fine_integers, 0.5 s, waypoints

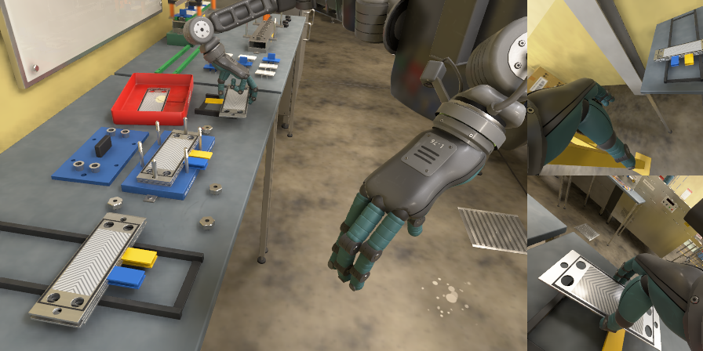R 239 -562 45, 0 1 -100, -83 56 0, 71, tips 15 5 124, 24 91 125, 7 91 125, -10 42 56. L 496 235 229, 0 0 -100, -100 0 0, 96, tips 15 12 123, 21 -106 124, 4 -106 125, -12 -107 122. Base. Camera 792 433 533, -46 -69 -56, -85 53 5
23873,-56244,4547,-14735,27663,104,7053,1477,548,12439,2363,9090,12527,659,9112,12541,-995,4225,5599,49617,23485,22909,22211,-22210,2,9600,1512,1200,12309,2107,-10567,12423,401,-10620,12530,-1250,-10690,12154,0,0,0

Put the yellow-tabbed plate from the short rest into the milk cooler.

24416,-55917,8611,-14063,28011,109,5556,1591,2912,12227,2277,7831,12529,641,7955,12446,-992,4229,5588,49620,23482,22906,22212,-22210,0,9600,1512,1200,12309,2107,-10567,12423,401,-10620,12530,-1250,-10690,12154,-1,-2,0
